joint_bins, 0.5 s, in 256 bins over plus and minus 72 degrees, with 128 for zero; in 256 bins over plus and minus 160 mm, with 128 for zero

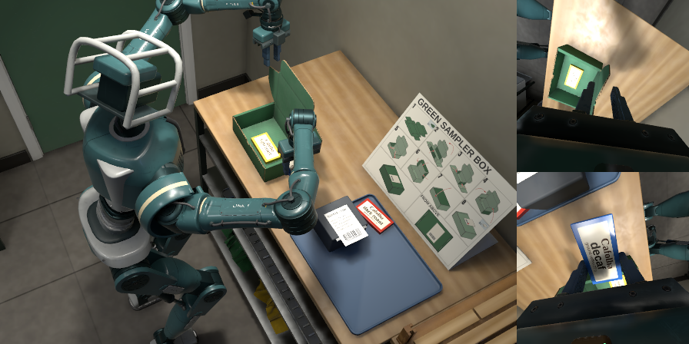R joints 116 41 -109 105 -72 84 -23, 444 -166 126, 1 0 -100, -99 12 -1, 56. L joints 114 30 -96 70 -67 98 -35, 537 165 232, -1 -14 -99, 97 22 -4, 30. Torso joints 362. Base. Camera -161 -985 1490, 30 51 -81, 88 -47 3

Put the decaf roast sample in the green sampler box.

123 98 135 114 131 126 136 106 128 128 128 128 128 128 128 70 128 128 128 128
